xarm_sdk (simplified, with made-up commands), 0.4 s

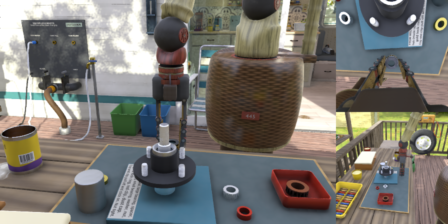R 490 -209 79, 0 0 -100, 21 -98 0, 41. Camera 1137 -26 400, -90 -27 -34, -28 96 -1
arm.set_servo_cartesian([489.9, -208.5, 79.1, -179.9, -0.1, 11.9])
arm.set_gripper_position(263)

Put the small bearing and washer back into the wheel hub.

arm.set_servo_cartesian([520.7, -203.6, 176.8, -179.8, 0.1, 11.9])
arm.set_gripper_position(212)
